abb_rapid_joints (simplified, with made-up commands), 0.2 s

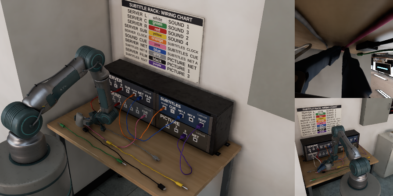R joints 13 65 107 -100 -60 19, 526 104 19, 11 85 -52, -97 21 14, 9. Torso joints 232. Base. Camera -738 -980 1170, 76 40 -52, 46 -89 -1
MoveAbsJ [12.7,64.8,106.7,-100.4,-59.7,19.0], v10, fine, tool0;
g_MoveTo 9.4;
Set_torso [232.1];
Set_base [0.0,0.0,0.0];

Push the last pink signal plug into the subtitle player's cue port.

MoveAbsJ [13.4,61.9,111.0,-96.3,-59.1,17.6], v100, fine, tool0;
g_MoveTo 7.0;
